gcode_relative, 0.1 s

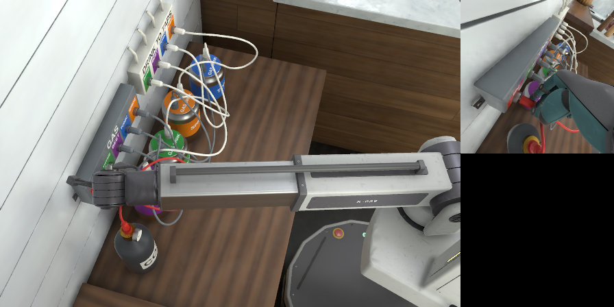R 729 379 1067, 19 23 -96, 28 -95 -17, 1, tips 11 36 123, 25 57 122, 6 48 123, -8 28 64, -17 31 56. Base. Camera 221 660 2155, 26 -42 -87, -85 -52 0

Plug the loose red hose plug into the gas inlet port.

G91 G1 X2.1 Y1.1 Z-0.4 A0.0 B0.0 C0.0 S0.0
